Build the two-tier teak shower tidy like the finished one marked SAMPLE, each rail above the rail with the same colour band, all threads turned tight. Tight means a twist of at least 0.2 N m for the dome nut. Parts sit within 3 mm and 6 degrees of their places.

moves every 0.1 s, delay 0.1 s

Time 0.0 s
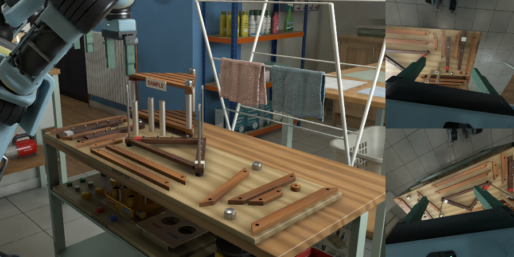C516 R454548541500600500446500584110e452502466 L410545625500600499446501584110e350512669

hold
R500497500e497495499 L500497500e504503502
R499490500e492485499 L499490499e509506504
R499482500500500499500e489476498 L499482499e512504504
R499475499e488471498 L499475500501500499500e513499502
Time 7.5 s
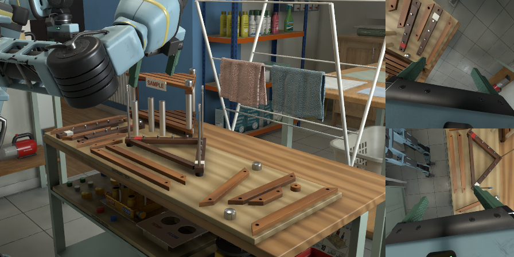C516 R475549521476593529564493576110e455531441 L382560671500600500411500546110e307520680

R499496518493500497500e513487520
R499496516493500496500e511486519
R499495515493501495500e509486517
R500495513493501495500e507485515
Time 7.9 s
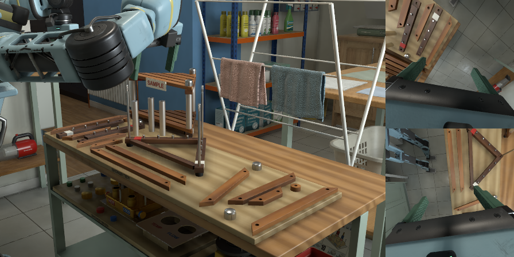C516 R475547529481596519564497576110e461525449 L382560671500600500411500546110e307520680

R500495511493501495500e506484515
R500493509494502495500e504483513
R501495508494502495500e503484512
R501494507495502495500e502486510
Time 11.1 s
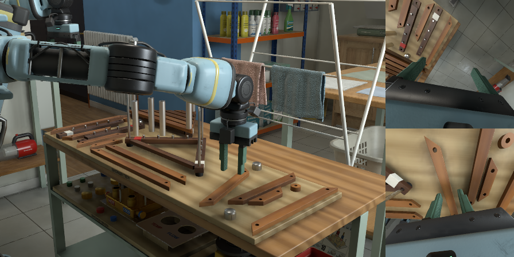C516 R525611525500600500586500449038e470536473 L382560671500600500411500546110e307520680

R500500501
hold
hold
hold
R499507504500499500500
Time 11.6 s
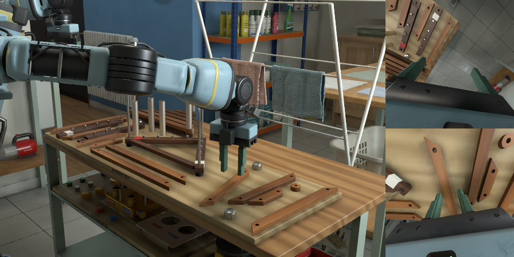C516 R525611525500600500586500449038e470536473 L382560671500600500411500546110e307521680

R498515508500498501500
R498520507
R499520504
R499517502
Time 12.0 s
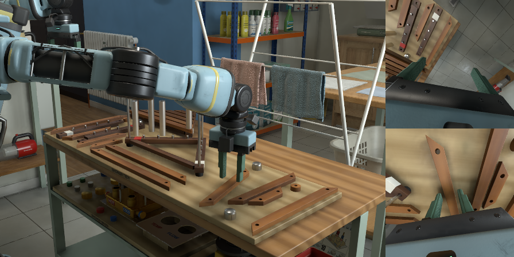C516 R524617527499600500587501451038e471539476 L382560671500600500411500546110e307521680

R499513500
R500507500
hold
R500500500500499500462
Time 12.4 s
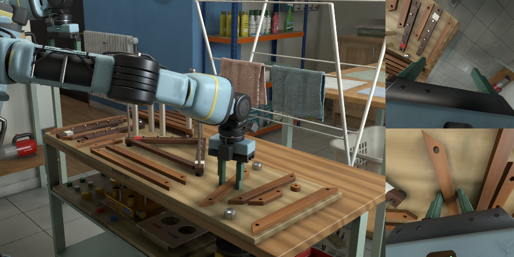C516 R524622528499600500587501451038e471542477 L382560671500600500411500546110e307521680

hold
R500500500500500500500
hold
hold
R500500500
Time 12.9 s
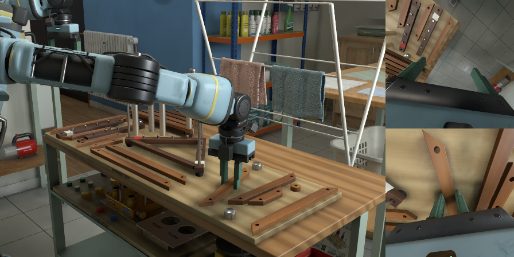C516 R524622528499600500587501451025e471542477 L382560671500600500411500546110e307521680

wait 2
R500485500
R500471500
R500467500
R499473500
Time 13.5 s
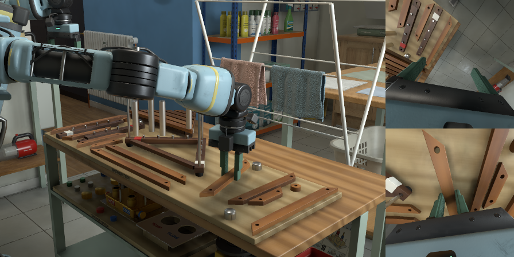C516 R524614528499600500587500451025e471539476 L382560671500600500411500546110e307520680

R500484500
hold
hold
hold
R500488500500499500500
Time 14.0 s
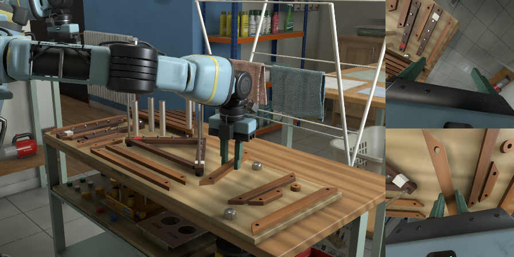C516 R524608528499600500587501451025e471536474 L382560671500600500411500546110e307521680

R500474500500498500500
R500458500500497500500e499479496
R499449501500496500500
R499440502500495500500
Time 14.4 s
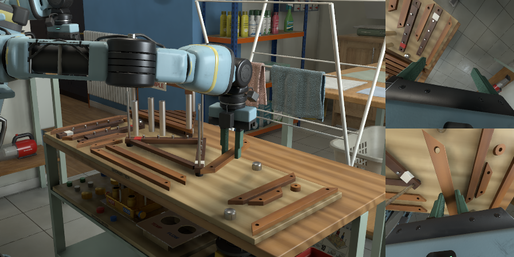C516 R524598527499600499589500454025e471531473 L382560671500600500411500546110e307520680

R497441504500493501500
R492441513500488501500
R486448523500481500500
R479459536500474500500
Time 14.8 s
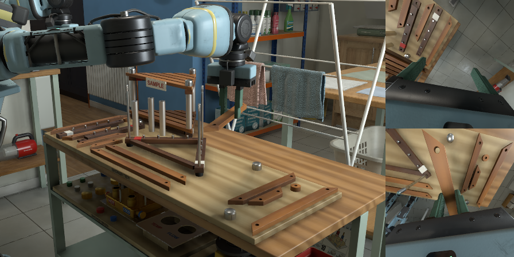C516 R523572530499600500594501465025e470521473 L382560671500600500411500546110e307520680

R474472545499470500500e502484527
R470486551499467500500e502489530
R469497553500466500500e502496531
R469508553501468500500e502501532
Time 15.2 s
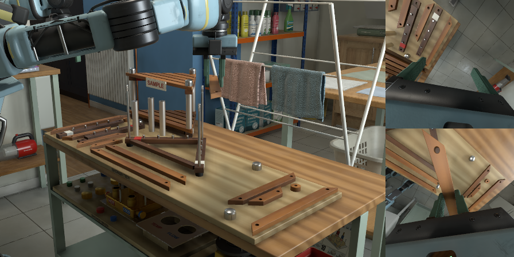C516 R512558548500600499600500508025e471514484 L382560671500600500411500546110e307520680

R469517551501471500500
R472528547500475500500
R475537543500480500500
R479545536500486500500
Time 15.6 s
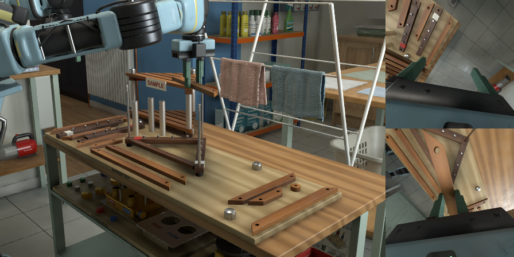C516 R498566570500600499586501551025e471516498 L382560671500600500411500546110e307520680

R482550529501490500500
R485554526501493500500
R486554523500496500500
R488551520500497500500
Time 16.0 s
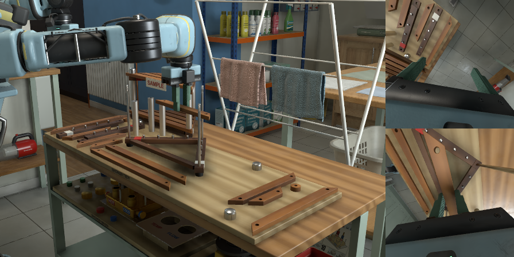C516 R490587584500600499576501565025e471527509 L382560671500600500411500546110e307520680

R490545517500497500500e494520519
R495533510
R498522504501499499500 L500500500
R500511500
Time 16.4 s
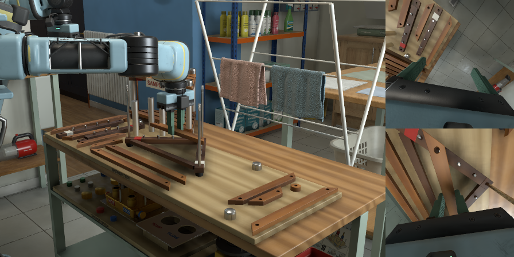C516 R485607592499600498573502568025e468536518 L382560671500600500411500546110e307520680

R500503499500500500500
hold
hold
hold
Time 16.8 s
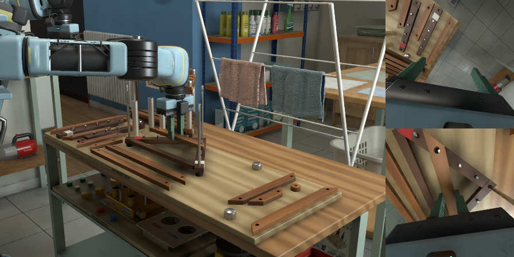C516 R485609592500600499573501568025e468538518 L382560671500600500411500546110e307520680

R500505500
R501510501
R501512501499500500500
R500510501
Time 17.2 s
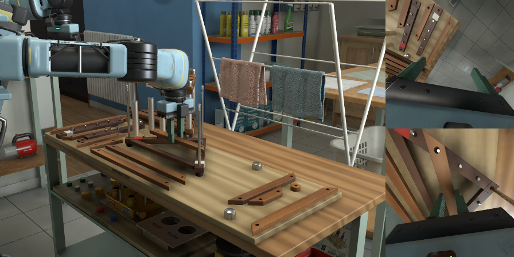C516 R485612592500600499573501568025e468539519 L382560671500600500411500546110e307520680

hold
R500502500
hold
hold
R500500500500500500510
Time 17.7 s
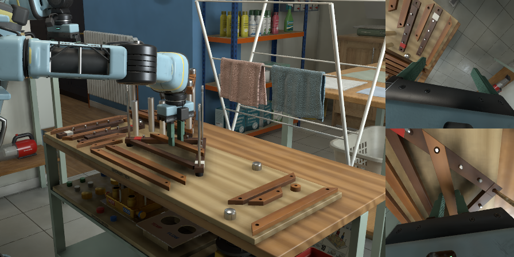C516 R485615592500600498573501568025e467540520 L382560671500600500411500546110e307520680

hold
hold
hold
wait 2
R500489500
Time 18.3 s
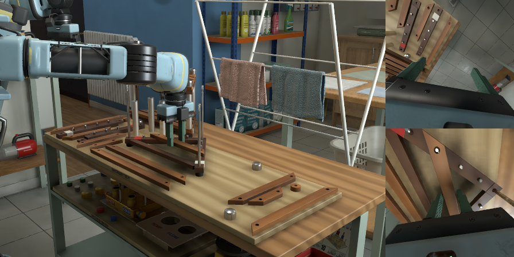C516 R485615592500600498573502568035e467540519 L382560671500600500411500546110e307520680

R499480500
R495481498502500501500
R488490495503500502503
R477496490505500505500
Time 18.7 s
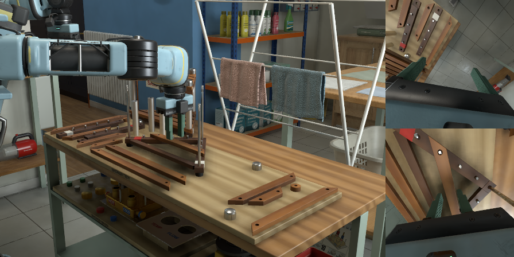C516 R484608592499600499573501568035e468537517 L382560671500600500411500546110e307520680

R465498486508500508500
R454500481511500510500
R448500479512500511500
R453499481510500510500
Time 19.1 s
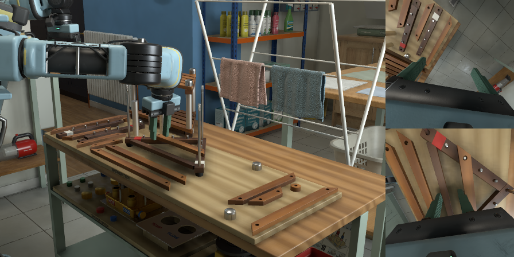C516 R470607586489599511573500569038e472538503 L382560671500600500411500546110e307520680

R463500485508500508500e500505471
R478505492505500505500
R489509496503500503500
R496507498
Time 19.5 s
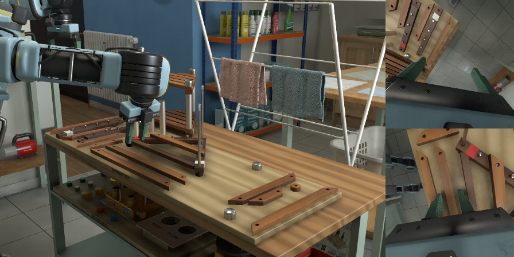C516 R454608579478595523573500569038e472541490 L382560671500600500411500546110e307520680

hold
hold
hold
hold
R500514501
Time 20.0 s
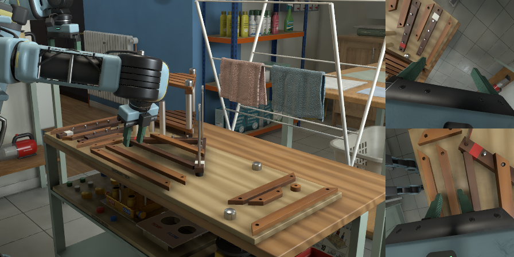C516 R453609579477594524573500569038e472542489 L382560671500600500411500546110e307520680

R500526501
R500527500
R501521500500500500500
R501512500
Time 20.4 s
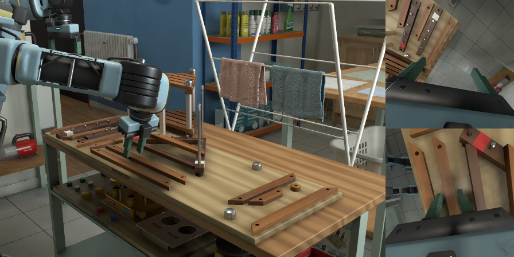C516 R453619579477594524573500569038e471547490 L382560671500600500411500546110e307520680

hold
R500500501
R500500500500500500462
R500500500
hold
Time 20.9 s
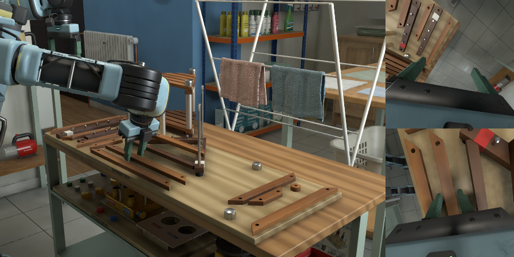C516 R453621579477594524573501569033e471548491 L382560671500600500411500546110e307520680

hold
hold
hold
R500485500
R499471500
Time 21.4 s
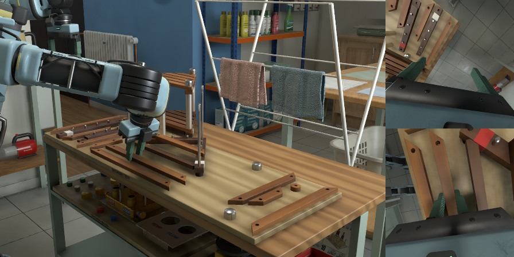C516 R453621579477594524573501569025e471548491 L382560671500600500411500546110e307520680

R500467500
R499473500e503484499
R500483500
hold
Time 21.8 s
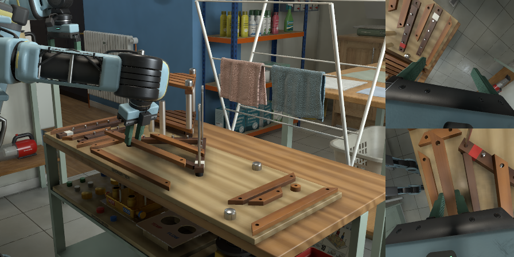C516 R453608579477594524573500569025e472542489 L382560671500600500411500546110e307520680

hold
hold
R500486500
R501470501
R503453503
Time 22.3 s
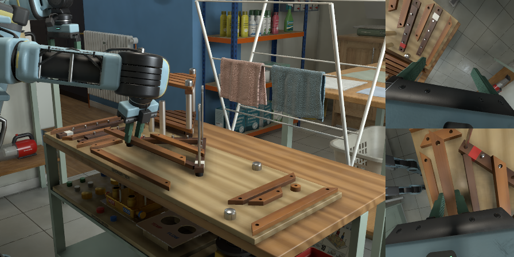C516 R453605579477594524573501569025e472540489 L382560671500600500411500546110e307521680

R505442505
R510435509e500468508
R513438511e499469512
R513446512e499475513
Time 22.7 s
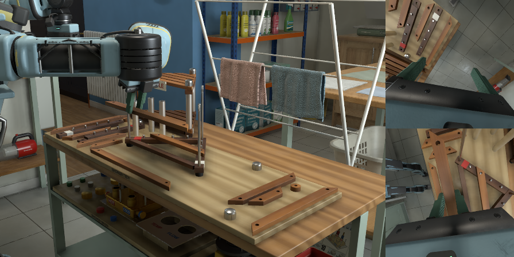C516 R456582581477594524573500568025e473529490 L382560671500600500411500546110e307520680

R510462510e499484512
R507483506e499492508
R505500503
R502507501
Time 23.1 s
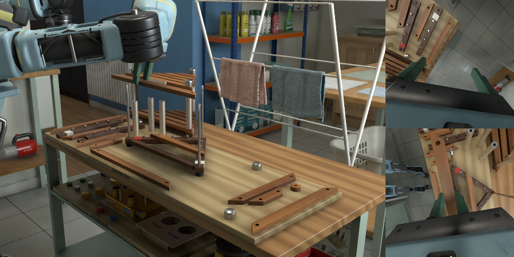C516 R460564585477594523573501569025e472521494 L382560671500600500411500546110e307520680

hold
hold
hold
hold
R507501505
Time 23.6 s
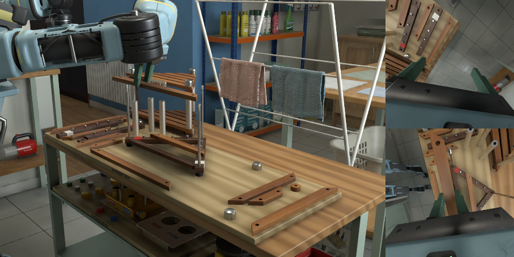C516 R461566585477594523573501569025e472522495 L382560671500600500411500546110e307520680

R513503510
R511506510499499499500
R506508506
R502508502499500499500
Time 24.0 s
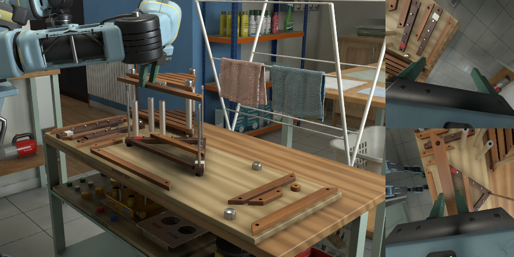C516 R464567589477595523572501569025e472523498 L383560671500600500411500546110e307520680

R500507500
R500505500
R501503500
R500502500501500500500
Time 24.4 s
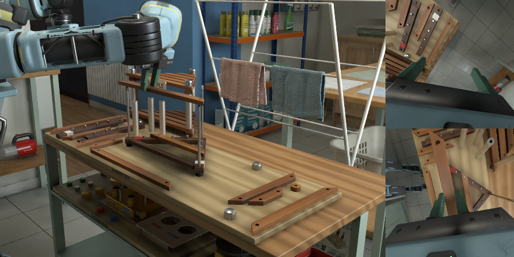C516 R465570589478595522572501569026e472524499 L382560671500600500411500546110e307520680

hold
R499502500501500501500
R500502500
R500502500
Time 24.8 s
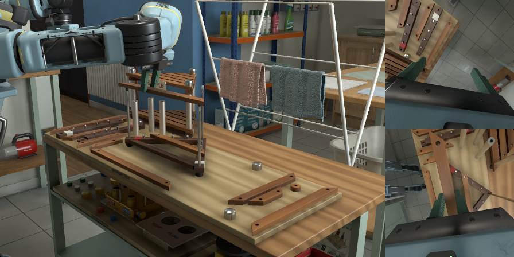C516 R465571589478595523572500569026e472525499 L382560671500600500411500546110e307520680

R500502500501500501500
hold
hold
hold
